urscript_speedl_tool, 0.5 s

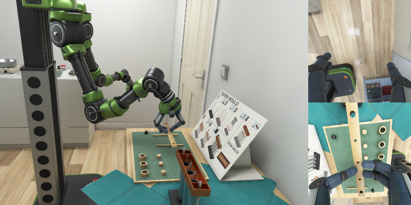R 82 425 866, 2 100 3, -99 2 -13, 8, tips 0 -13 129, 12 12 130, -12 12 130. L -172 658 1953, 1 100 1, 99 -1 -11, 126, tips 0 75 145, 12 -74 147, -12 -74 147. Base. Camera 1407, 2 33 95, 100 -5 0

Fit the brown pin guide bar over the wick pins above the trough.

speedl(in_tool([0.177, 0.010, -0.118, 0.04, 0.02, 0.00]), a=5) # right
rq_move(255) # right
set_thumb([0.000, 0.000, 0.000]) # right
set_index([0.000, 0.000, 0.000]) # right
set_middle([0.000, 0.000, 0.000]) # right
speedl(in_tool([0.000, 0.000, 0.000, 0.00, 0.00, 0.00]), a=5) # left
rq_move(0) # left
set_thumb([0.000, 0.000, 0.000]) # left
set_index([0.000, 0.000, 0.000]) # left
set_middle([0.000, 0.000, 0.000]) # left
set_base([0.000, 0.000, 0.000])
